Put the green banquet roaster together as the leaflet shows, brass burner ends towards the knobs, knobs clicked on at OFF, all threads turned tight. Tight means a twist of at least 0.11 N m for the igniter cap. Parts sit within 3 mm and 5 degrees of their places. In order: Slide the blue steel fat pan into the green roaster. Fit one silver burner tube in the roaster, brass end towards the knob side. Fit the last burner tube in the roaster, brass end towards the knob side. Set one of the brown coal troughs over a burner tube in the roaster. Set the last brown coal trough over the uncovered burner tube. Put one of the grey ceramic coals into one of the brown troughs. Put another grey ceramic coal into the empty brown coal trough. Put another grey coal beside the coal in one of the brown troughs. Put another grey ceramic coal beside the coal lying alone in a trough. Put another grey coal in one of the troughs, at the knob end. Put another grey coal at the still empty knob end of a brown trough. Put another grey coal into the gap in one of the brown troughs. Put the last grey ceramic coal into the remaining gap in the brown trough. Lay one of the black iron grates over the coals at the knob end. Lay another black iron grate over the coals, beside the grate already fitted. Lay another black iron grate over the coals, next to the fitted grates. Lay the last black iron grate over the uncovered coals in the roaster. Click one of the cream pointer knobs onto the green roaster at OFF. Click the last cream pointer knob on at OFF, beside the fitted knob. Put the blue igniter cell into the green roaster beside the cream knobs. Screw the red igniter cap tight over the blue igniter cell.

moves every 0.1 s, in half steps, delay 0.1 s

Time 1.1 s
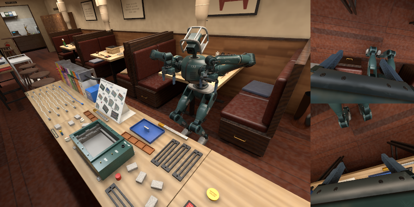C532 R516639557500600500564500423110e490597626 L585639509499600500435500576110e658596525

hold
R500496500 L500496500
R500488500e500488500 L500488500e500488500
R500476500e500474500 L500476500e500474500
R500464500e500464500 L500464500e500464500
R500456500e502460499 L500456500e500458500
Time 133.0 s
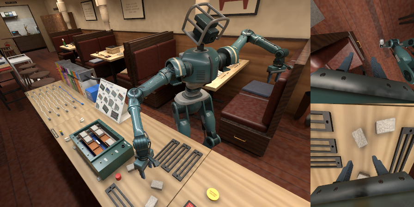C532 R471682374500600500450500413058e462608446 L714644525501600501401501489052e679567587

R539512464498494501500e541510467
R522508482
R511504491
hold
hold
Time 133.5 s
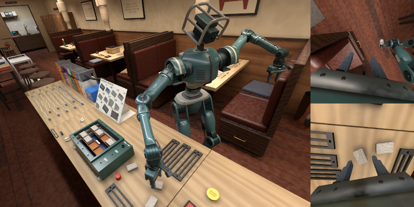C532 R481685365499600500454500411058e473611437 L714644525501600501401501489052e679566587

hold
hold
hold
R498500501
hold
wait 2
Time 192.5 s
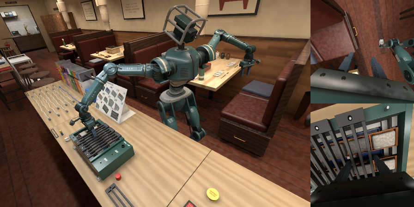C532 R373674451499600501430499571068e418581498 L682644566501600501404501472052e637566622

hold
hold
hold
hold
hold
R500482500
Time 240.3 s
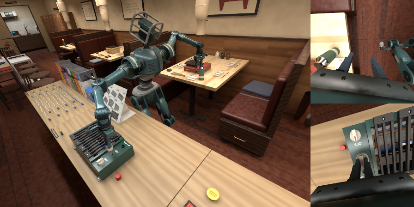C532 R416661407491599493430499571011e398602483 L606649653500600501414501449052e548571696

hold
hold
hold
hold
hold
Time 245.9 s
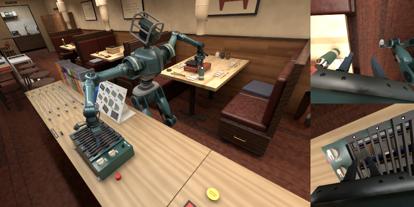C532 R390664421488599492439499579032e383593494 L606648653500600501414501449052e549571696

R390502562499516503500
R387502561499516503500
R389500560498516504500
R389500560498516504500e475484551
R388500563499516503500
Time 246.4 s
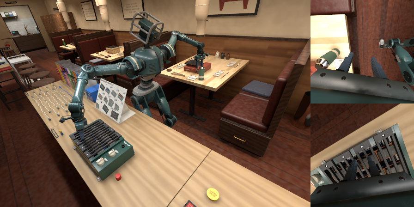C532 R360664437484598492452499588032e374584510 L606648653500600501414501449052e549571696

R387502561499516503500
R389502560499516503500
R392504560499514503500
R403512553499514503500e489518524
R414524547499512503500e491530515
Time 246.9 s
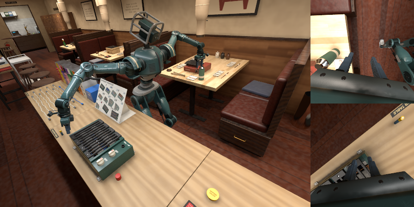C532 R331665454481598494465499594032e369583520 L606648653500600501414501449052e549571696

R426544539499510503500e494540501
R433558537499510503500e497548495
R450550526499508503500
R466534517
R482518509501502502500
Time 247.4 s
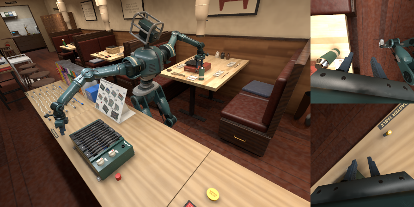C532 R313677464480598495473500596032e368593521 L606648653500600501414501449052e549571696

R492510505
R497504502
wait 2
B499500500
B490500500
B475500500
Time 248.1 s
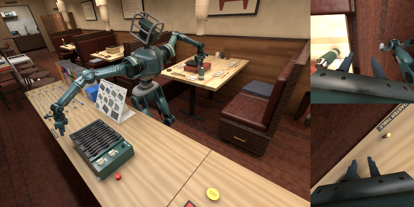C532 R311679465479598495474499597032e368596520 L606648653500600501414501449052e549571696

B460500500
B451500500
B450500500
B456500500
B469500500
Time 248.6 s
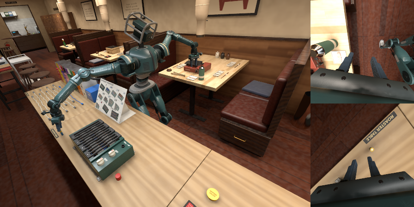C532 R297679479479598495474499597032e353596534 L592648667500600501414501449052e535571710

B486500500
hold
hold
hold
hold
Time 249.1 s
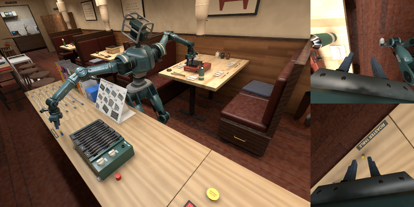C532 R291679484479598495474499597032e348596540 L586648673500600501414501449052e529571716

hold
hold
hold
hold
hold
hold
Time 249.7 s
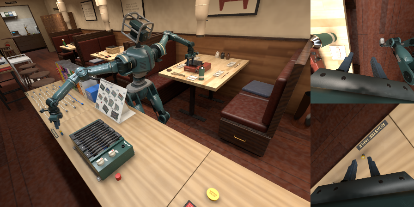C532 R291679485479598495474499597032e348596540 L586648673500600501414501449052e529571716

hold
R498514501
R498528501
R498538501
R498540501
R500532500
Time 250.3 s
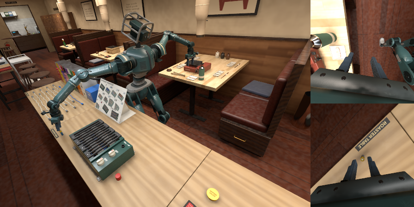C532 R291685485479598495474499597032e348600538 L586648673500600501414501449052e529571716

R500518500
R500508500
R500504500
hold
hold
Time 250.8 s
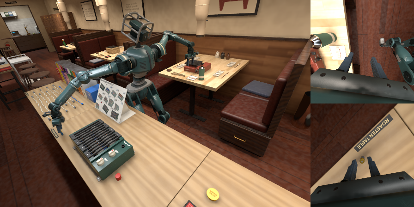C532 R291689485479598495474499597032e349604537 L586648673500600501414501449052e529571716

R500500500499500498476
hold
R500500500500500500500
R500500500
hold
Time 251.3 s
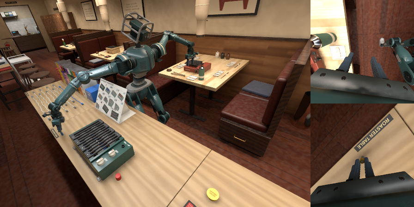C532 R291689485480598495474499597013e349604537 L586648673500600501414501449052e529571716

hold
R500500500500500500495
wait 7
R502484499
R508464497
R530444488500498500500
R558434476500494500500
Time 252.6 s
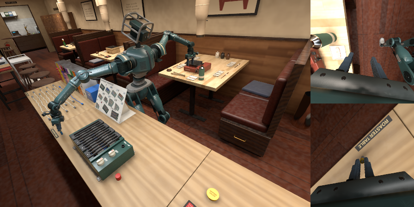C532 R292685485480598495474499597013e348600538 L586648673500600501414501449052e529571716

R583432463500490500500e497430518
R597438456500490500500
R602440453499490498500
R604442452501488497500
R602442453502488499500
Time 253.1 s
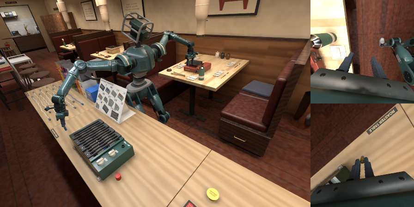C532 R313668474479598493466500594013e348582542 L586648673500600501414501449052e529570716

R602446453500488500500e511476488
R604456452499488498500e510490482
R606468451499490498500e512500474
R610484450500490500500e515510460
R616496449500488500500
